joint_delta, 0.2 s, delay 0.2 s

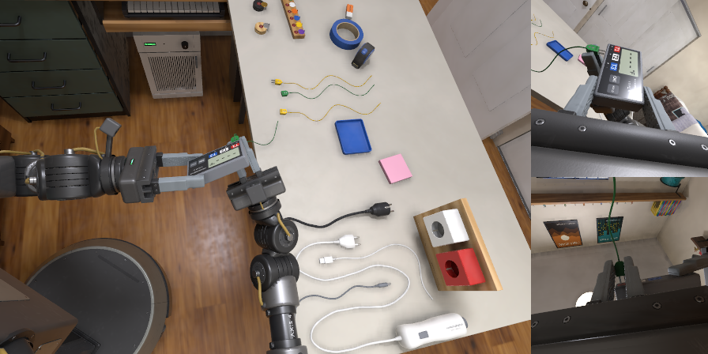R joints 38 62 -58 110 28 30 53, 543 -247 225, 42 77 49, -73 60 -33, 15. L joints 36 -12 -58 119 5 -60 -126, 451 -217 242, 61 -79 1, -66 -50 57, 62. Torso joints 586. Camera 294 -357 767, 38 5 -92, 50 -85 16

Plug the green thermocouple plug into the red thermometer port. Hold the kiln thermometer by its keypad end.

R498507502508501497501485 L500500500500501501499490
